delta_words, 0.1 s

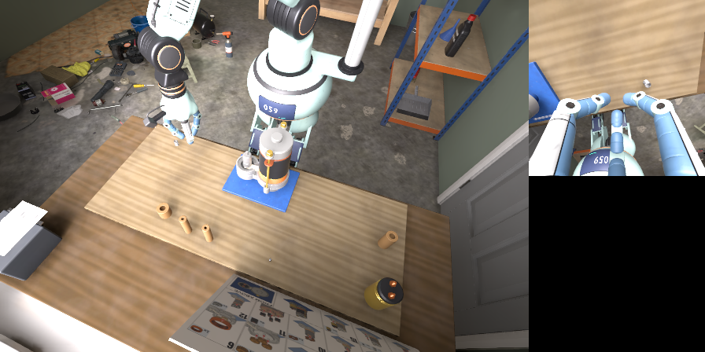R -198 549 519, 2 100 -1, -41 1 91, 22, tips 0 -19 146, 16 10 147, -16 10 147. Base. Camera 1438, 3 82 57, 100 -4 0

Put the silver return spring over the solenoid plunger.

R left 35 down 15 away 18 tipleft 1 open 1t500500500i500500500m499500500
